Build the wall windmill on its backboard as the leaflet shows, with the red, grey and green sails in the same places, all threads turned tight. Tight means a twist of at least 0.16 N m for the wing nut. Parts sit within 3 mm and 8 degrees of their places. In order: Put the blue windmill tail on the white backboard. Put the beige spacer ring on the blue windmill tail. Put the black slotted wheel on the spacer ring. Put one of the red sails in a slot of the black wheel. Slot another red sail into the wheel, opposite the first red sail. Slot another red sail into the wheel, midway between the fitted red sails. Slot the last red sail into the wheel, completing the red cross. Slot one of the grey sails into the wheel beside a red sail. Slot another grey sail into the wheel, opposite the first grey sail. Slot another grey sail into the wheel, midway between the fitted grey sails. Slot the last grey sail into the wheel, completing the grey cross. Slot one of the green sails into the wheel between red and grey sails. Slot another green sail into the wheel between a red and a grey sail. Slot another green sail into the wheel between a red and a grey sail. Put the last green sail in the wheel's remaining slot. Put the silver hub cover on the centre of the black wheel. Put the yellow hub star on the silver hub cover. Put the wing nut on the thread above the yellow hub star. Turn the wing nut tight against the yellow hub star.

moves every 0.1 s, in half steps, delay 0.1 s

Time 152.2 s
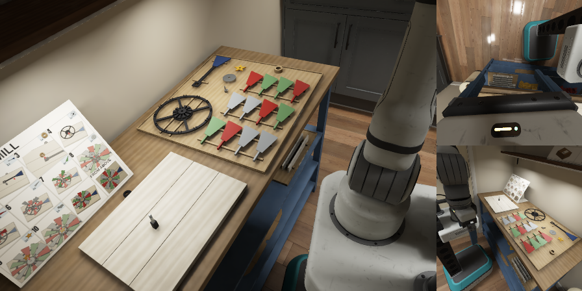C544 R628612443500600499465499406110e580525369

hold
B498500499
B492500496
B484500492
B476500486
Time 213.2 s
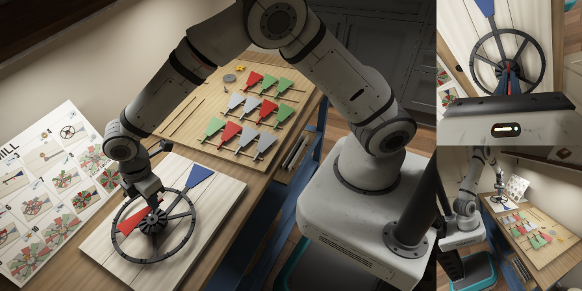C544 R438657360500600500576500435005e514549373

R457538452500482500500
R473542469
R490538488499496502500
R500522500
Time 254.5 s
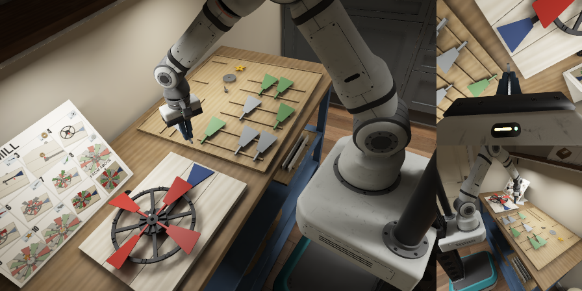C544 R456656418500600500418500443005e527540400

R458500422499462502500
R458500422499462502500
R457498423500462500500
R459500424500462500500
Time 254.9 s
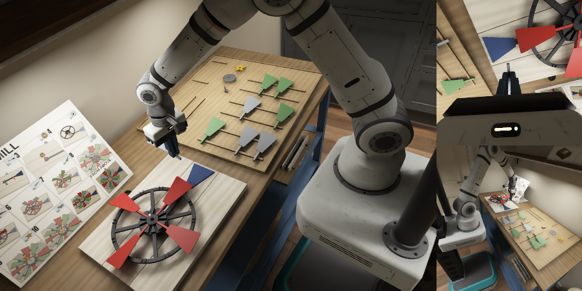C544 R447656402500600501438501422005e522542393

R459500424499462502500
R457500423499464502500
R457500423500464500500
R457500423498462499500
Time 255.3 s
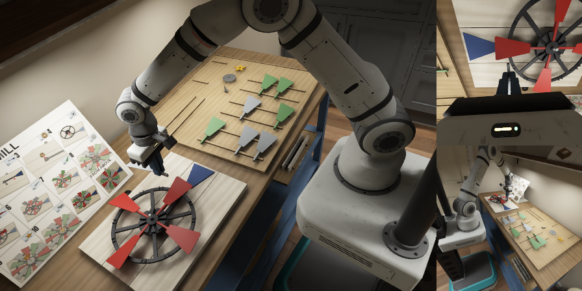C544 R438656385500600501462501408005e516546385

R458500422498462499500
R460502422500462500500
R459508424499464502500
R462524432499472502500
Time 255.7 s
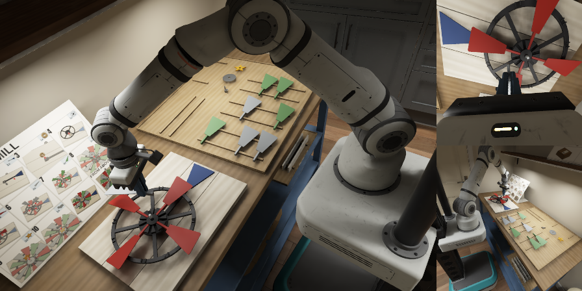C544 R429657369500600500488500401005e510552378

R468540442499482502500
R482544464
R494538486500498500500
R498520499
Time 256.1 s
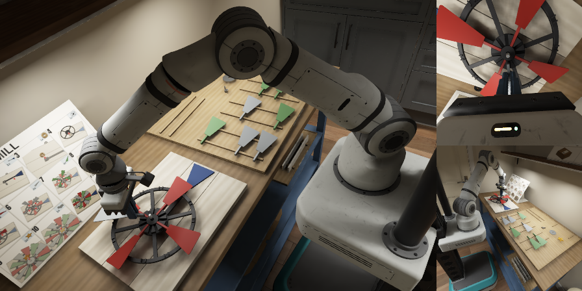C544 R425666362500600500494500400005e504559374

hold
R500500500
hold
hold
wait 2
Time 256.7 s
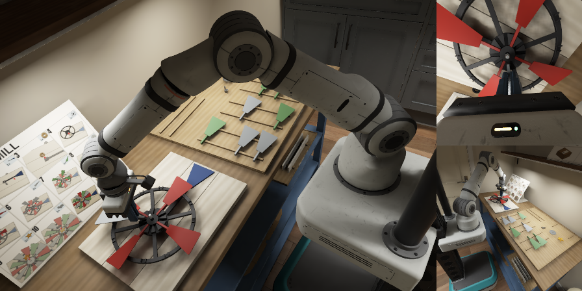C544 R425666362500600500494500400005e504559374

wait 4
R501502498
R501506498
R503508499
R504506502
R504504502
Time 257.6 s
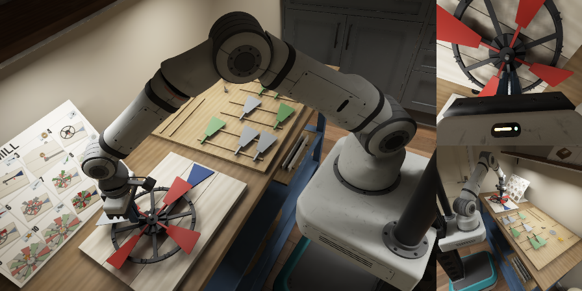C544 R426668362500600500494500400005e503560373

R502504501
hold
R500502500
hold
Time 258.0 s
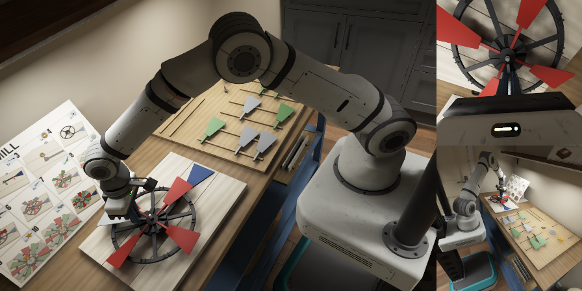C544 R426668362500600500494500400005e503560373

hold
hold
R500500500500498500510
R500500500500498500507
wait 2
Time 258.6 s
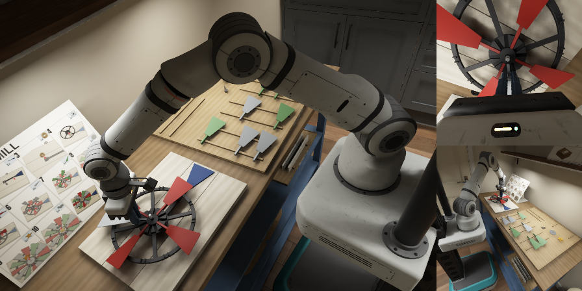C544 R426669362500600500494500400012e503560373

hold
hold
R503480499
R505462503
R522448513499488502500
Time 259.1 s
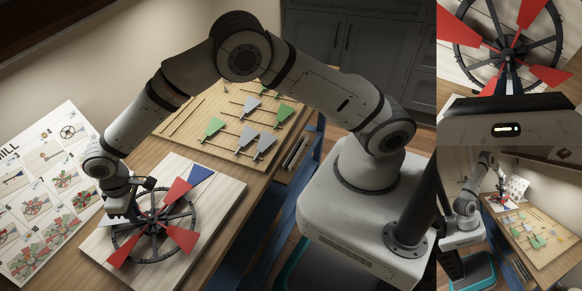C544 R426665362500600500495500400012e505558374

R546450529500476500514
R567460544500470500500
R580478555500468500500
R585490558500466500500
